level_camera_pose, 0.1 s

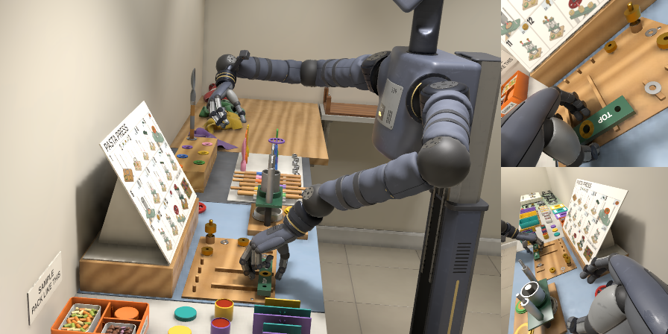R -23 464 1851, 49 73 -47, -70 0 -72, 62, tips 14 8 124, 24 85 125, 6 85 125, -10 40 66, -22 39 60. L 74 690 1329, -1 100 0, 100 1 -6, 44, tips 15 -17 124, 23 -76 125, 6 -76 125, -10 -40 66, -21 -39 60. Base. Camera 1521, 2 31 95, 100 -6 0
R494616713549573453430500428062t500500500i500500500m500500500r500500500l500500500 L519673582499600500600501494044t500500500i500500500m500500500r500500500l500500500 B500500500

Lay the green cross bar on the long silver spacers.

L519673582500600500600500494042t500497500i500502500m500502500l499500499
